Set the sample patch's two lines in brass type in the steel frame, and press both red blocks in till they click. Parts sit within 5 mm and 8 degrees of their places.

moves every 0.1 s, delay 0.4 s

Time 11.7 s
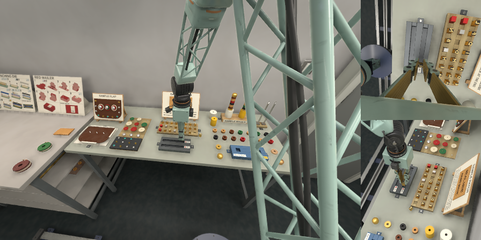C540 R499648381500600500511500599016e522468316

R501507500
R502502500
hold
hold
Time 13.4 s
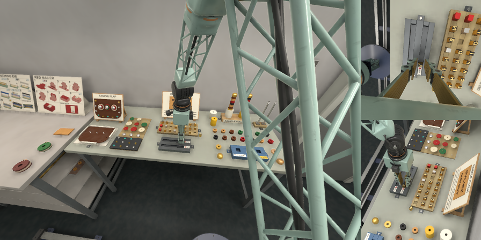C540 R499652381500600500511500599027e521470319

R500500500500460500500
R504499501500467500500
R511498504500478500500
R524498511500486500500
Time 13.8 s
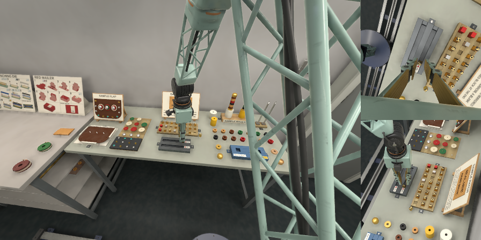C540 R499649381500600500477500597027e521468317

R537498517500488500500
R546498520500488500500
R548499521500487500500
R546502521501487499500
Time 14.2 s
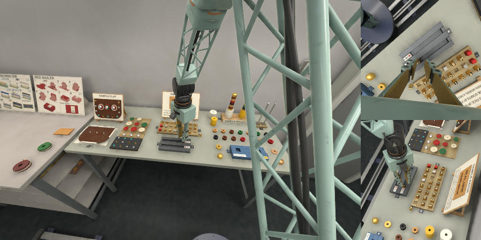C540 R501649382500600500436500577027e523468317

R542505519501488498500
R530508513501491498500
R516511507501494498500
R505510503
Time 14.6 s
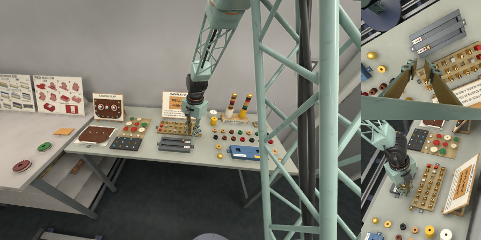C540 R518648390499600499423499564027e533469321

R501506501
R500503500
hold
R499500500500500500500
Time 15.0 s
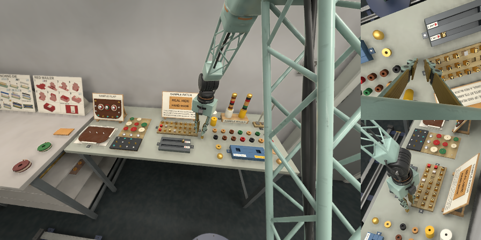C540 R530651395499600499415499553027e539471326

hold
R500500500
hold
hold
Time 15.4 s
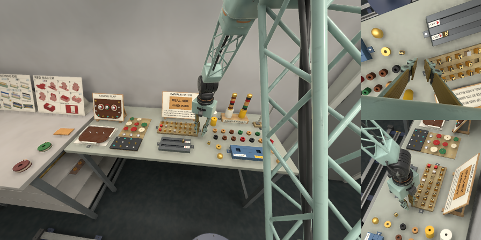C540 R531653395500600500415500552027e539472327

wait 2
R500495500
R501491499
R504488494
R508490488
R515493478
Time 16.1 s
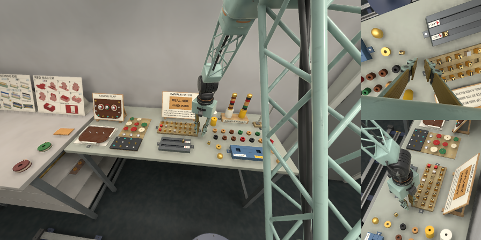C540 R531653395500600500415500552027e539472327

R521498470
R524502467
R522504470
R514509480
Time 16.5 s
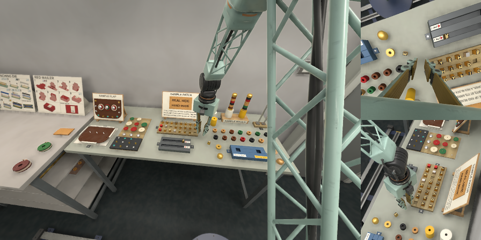C540 R533648392500600500415500552027e540469323

R507511490
R502509497
R501505499
hold
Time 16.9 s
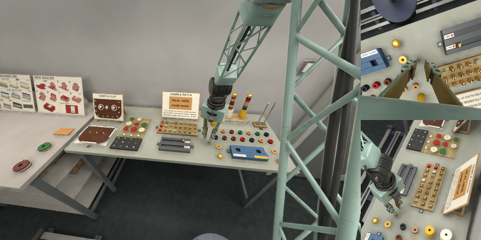C540 R542649380499600501415499552027e545465317

hold
hold
R500507500500501500500
R500513501500502500500
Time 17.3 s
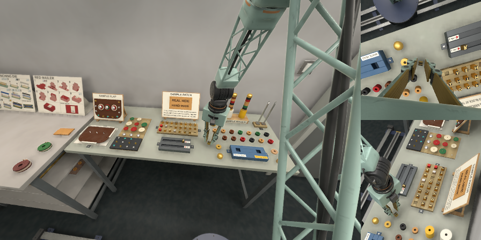C540 R543653378500600500415500552027e546466318

R500514501
R500508500500501500500
hold
R500501500
